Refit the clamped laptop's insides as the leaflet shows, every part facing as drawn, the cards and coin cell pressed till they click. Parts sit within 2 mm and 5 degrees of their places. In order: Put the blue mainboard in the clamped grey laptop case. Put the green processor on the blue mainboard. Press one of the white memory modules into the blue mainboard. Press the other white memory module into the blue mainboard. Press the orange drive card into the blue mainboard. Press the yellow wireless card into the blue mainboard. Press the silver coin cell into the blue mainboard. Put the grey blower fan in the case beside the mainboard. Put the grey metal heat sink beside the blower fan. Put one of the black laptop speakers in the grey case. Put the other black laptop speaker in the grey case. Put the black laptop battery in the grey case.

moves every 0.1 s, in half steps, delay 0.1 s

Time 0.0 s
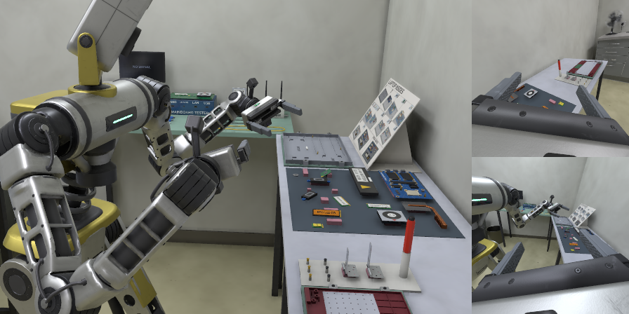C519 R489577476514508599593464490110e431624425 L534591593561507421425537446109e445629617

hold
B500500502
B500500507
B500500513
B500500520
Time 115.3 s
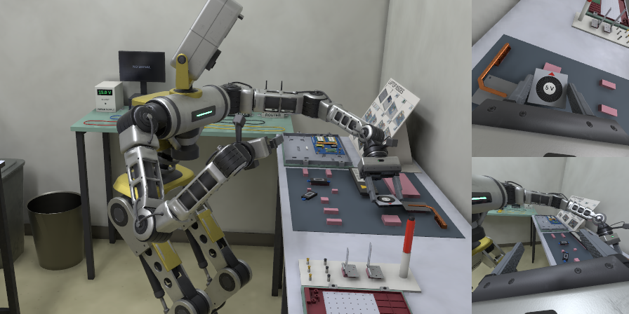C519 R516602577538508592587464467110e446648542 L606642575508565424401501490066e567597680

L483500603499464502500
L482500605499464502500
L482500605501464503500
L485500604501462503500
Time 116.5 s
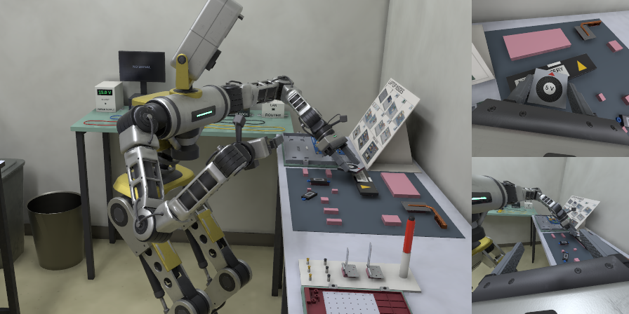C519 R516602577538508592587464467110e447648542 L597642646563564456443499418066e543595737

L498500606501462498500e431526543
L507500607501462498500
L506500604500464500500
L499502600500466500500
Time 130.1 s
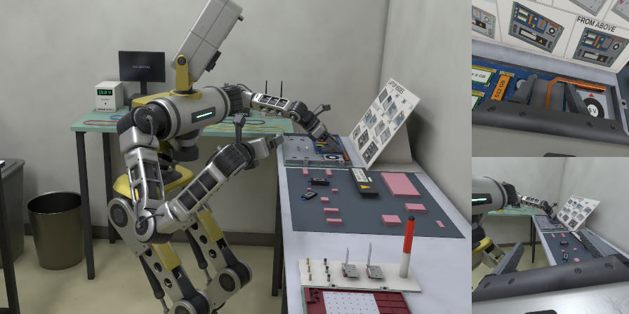C519 R516602577538508592587464467110e447649542 L599648714576565496495500400068e497608755

L500500500
L499490497500502500500
L495472492500506500500
L491466477500514500497
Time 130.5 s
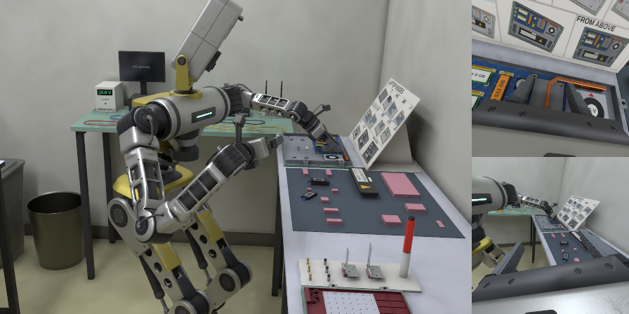C519 R516602577538508592587464467110e447649542 L599647714576565496495500400063e497607755

L483478453500524500500
L478492438500532500500e497494501
L474496433500536500500e497494501
L473498432500538500500e502486501
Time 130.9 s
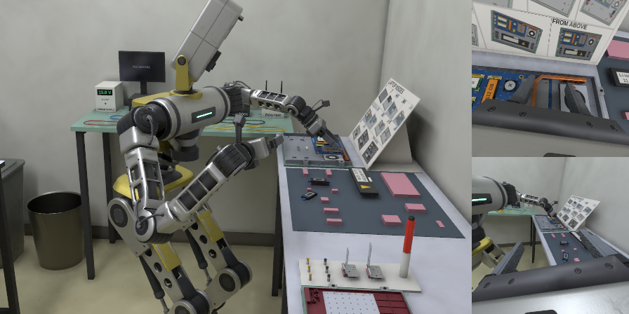C519 R516602577538508592587464467110e447649542 L596643705574565484479501402060e496605756

L474500430500538500500e509484501
L474500430500538500500e514486500
L474498430500538500500e520488499
L475498431500538500500
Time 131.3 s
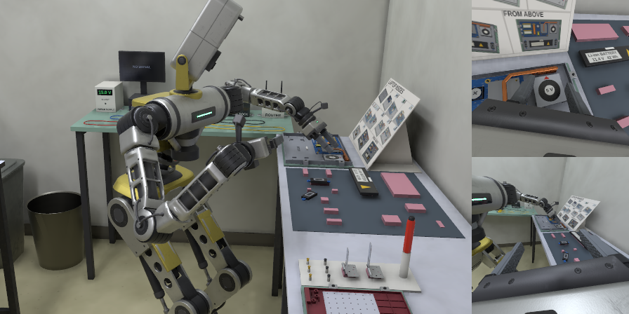C519 R516602577538508592587464467110e447649542 L590642691567565464452501412060e497602756

L474498430500538500500
L474498430499538502500
L474498430499538502500
L475498431498538499500e540498493
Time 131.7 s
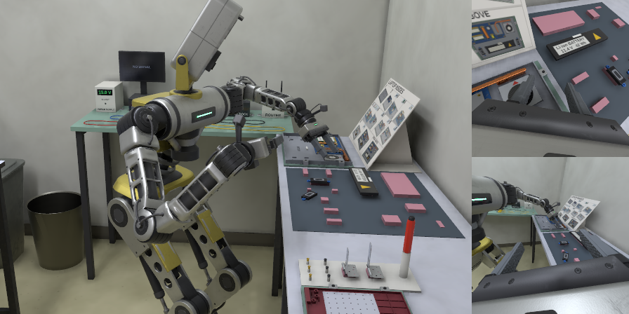C519 R516602577538508592587464467110e447649542 L584642676554565447430500429060e503599756

L473498432498538499500e543506490
L473498432500538500500
L474498433500538500500
L475500431500538500500
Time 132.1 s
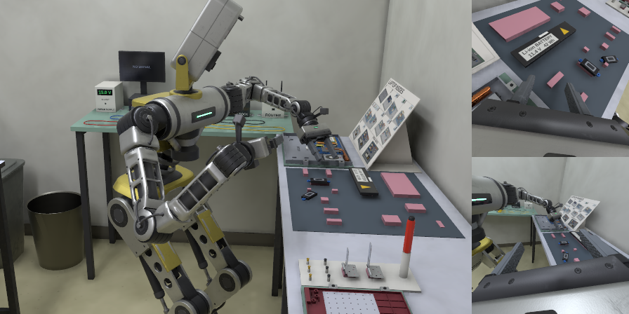C519 R516602577538508592587464467110e447649542 L578641661537565434413500451060e513599754

L474498430500536500500
L474498433500536500500
L475498436500536500500
L476500441500532500500
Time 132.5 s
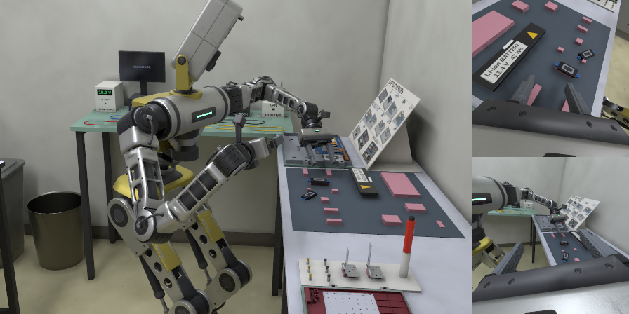C519 R516602577538508592587464467110e447649542 L573641646518565426403500477060e526598748

L481500449500528500500
L484502459500524500500
L487508465500518500500
L490514475500514500500
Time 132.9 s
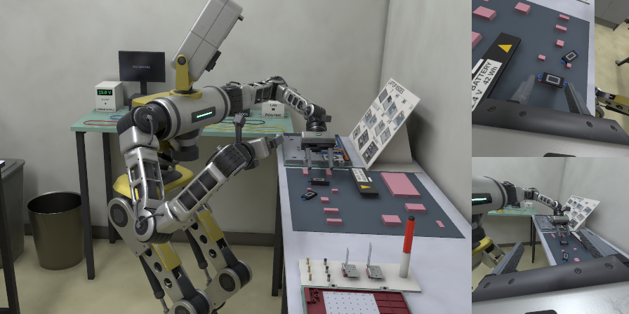C519 R516602577538508592587464467110e447649542 L568641635501565424400500499060e537596742

L494518484500508500500
L497514493500504500500
hold
hold
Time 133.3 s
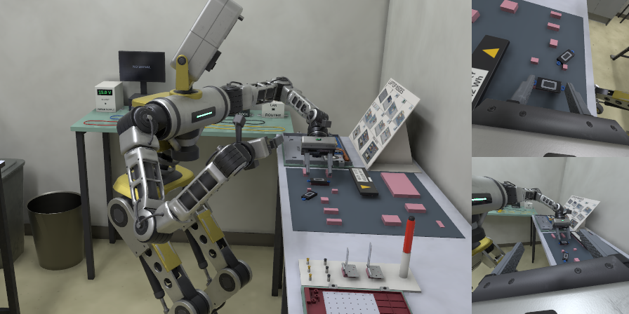C519 R516602577538508592587464467110e447649542 L567644631496565424400500506060e542596738

hold
L500504500
L500508500
L500512500
L500514500
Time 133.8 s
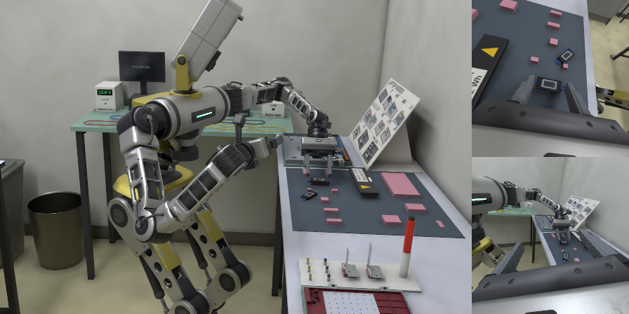C519 R516602577538508592587464467110e447649542 L567645631496565424400500506060e542596738

L500512500
L500510500
L500508500
L500506500
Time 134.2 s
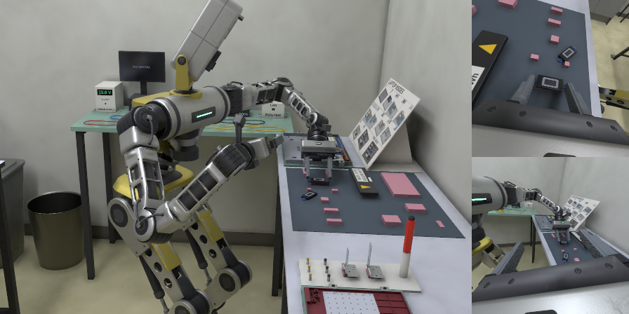C519 R516602577538508592587464467110e447649542 L567648631496565424400500506060e542596738

hold
hold
L500500500499500502490
hold
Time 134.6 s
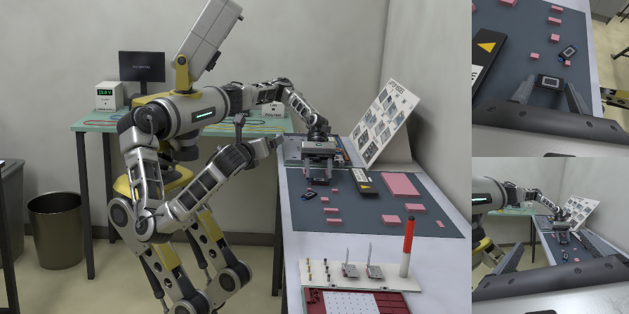C519 R516602577538508592587464467110e447649542 L567648631496565424400500506060e542596738

hold
hold
hold
L500496500502500501496
L500492500
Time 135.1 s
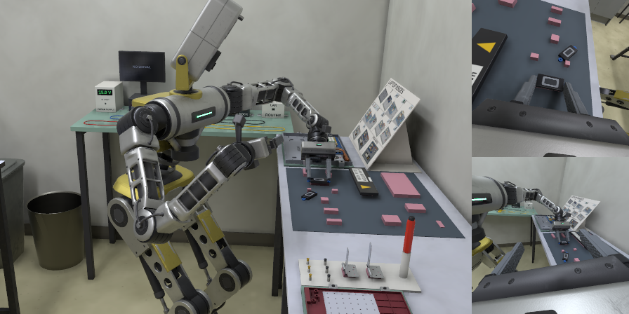C519 R516602577538508592587464467110e447649542 L567648631495565424400500506053e542596738

L500488500
L500486500
L500484500
L500484500
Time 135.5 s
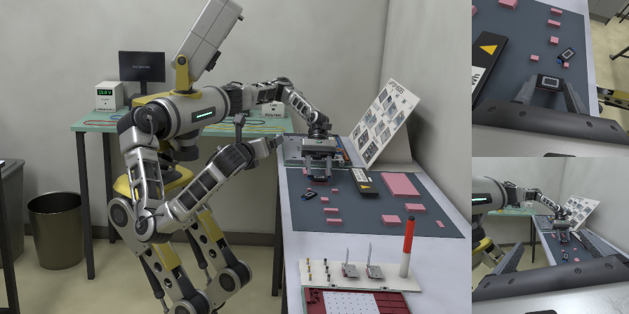C519 R516602577538508592587464467110e447649542 L567646631495565424400499506052e542596738

hold
hold
hold
L496494517
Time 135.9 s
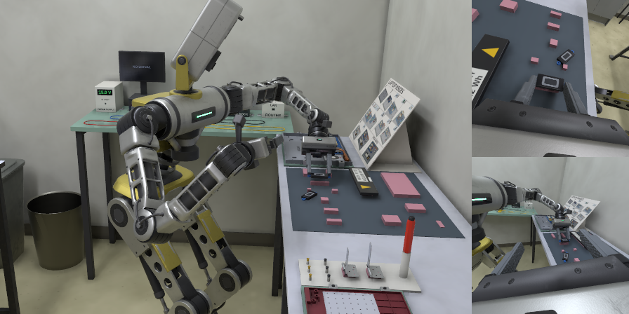C519 R516602577538508592587464467110e447649542 L567644631495565424400499506052e542596738

L495488537498500499500
L490490563
L489496583e421512549
L487498594e411520549
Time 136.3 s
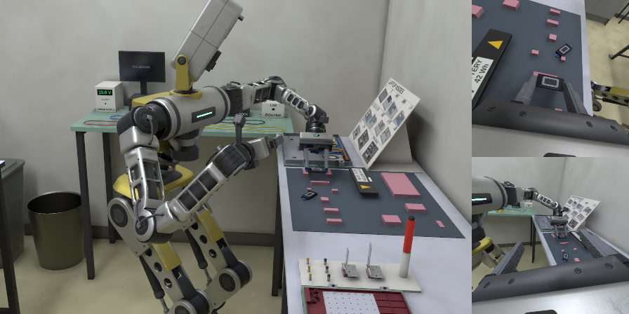C519 R516602577538508592587464467110e447649542 L565643641495565424400500506052e535596744

L487498597498500499500
L486500598
L486498598
L487498594499500502500
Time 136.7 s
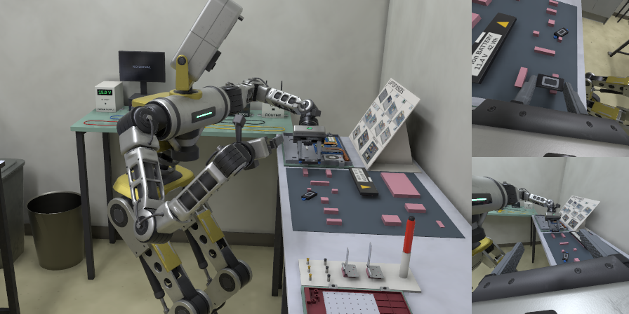C519 R516602577538508592587464467110e447649542 L563642662496564423400501506052e515600753

L488500588
L490502577500500500500e443514506
L492504564500500500500
L493512548
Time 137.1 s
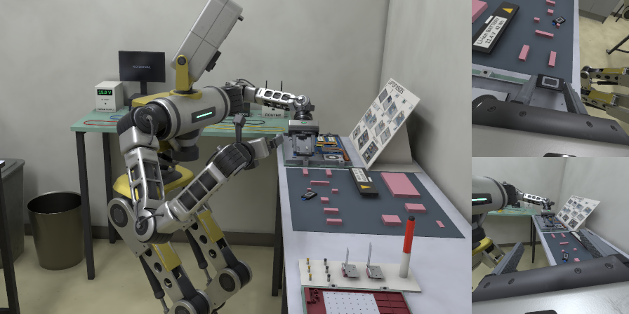C519 R516602577538508592587464467110e447649542 L560642680496563423400501505052e499603756

L494520534
L497522519
L500518507
L502510501
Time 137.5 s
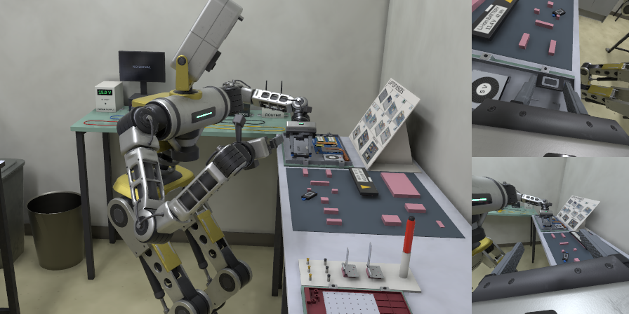C519 R516602577538508592587464467110e447649542 L559646686496563422400500505052e495604756

L500506500
hold
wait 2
L500502500
L500504500
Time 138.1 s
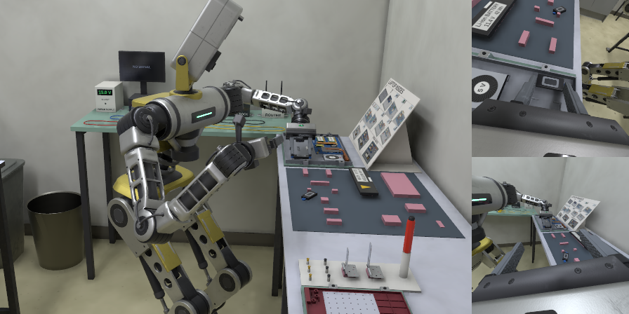C519 R516602577538508592587464467110e447649542 L559647686496563423400500505052e495604756

L500508500
L500510500
L500510500
L500510500
